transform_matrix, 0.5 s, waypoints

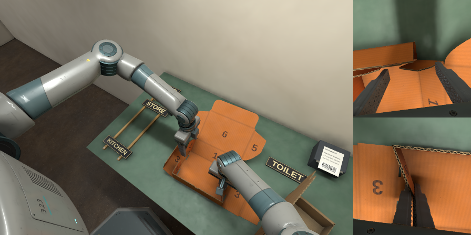R 565 -227 15, 0 -1 -100, -18 98 -1, 4. L 585 -6 88, 0 0 -100, 97 23 0, 90. Base. Camera 287 -339 946, 35 46 -81, 71 -70 -9
right matrix: -0.983 -0.182 -0.001 0.565 -0.182 0.983 -0.008 -0.227 0.002 -0.008 -1.000 0.015; gripper: 0.004
left matrix: -0.233 0.973 -0.003 0.585 0.973 0.233 0.001 -0.006 0.002 -0.003 -1.000 0.088; gripper: 0.090
base: 0.000 0.000 0.000

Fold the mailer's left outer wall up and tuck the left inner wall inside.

right matrix: -0.984 -0.179 -0.001 0.562 -0.179 0.984 -0.007 -0.226 0.002 -0.006 -1.000 0.006; gripper: 0.000
left matrix: -0.232 0.973 -0.001 0.539 0.973 0.232 0.002 -0.018 0.002 0.000 -1.000 0.090
